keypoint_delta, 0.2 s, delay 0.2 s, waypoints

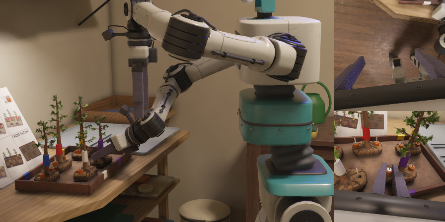R -236 506 1750, -72 50 48, 55 0 83, 14. L -73 288 1438, 0 100 0, 5 0 100, 128. Base. Camera 559, 0 20 98, 100 2 0

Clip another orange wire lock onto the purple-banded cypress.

R501498499497501496503501506 L500500500 B500500500
